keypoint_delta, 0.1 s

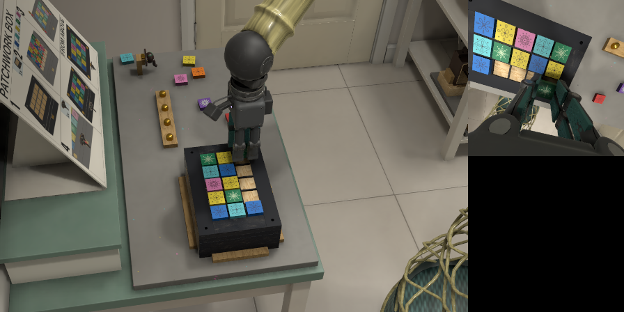R 51 979 929, 0 100 1, -21 -1 98, 30. Camera 1916, 3 74 68, 100 -3 0

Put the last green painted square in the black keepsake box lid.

R508499457497500502502501494
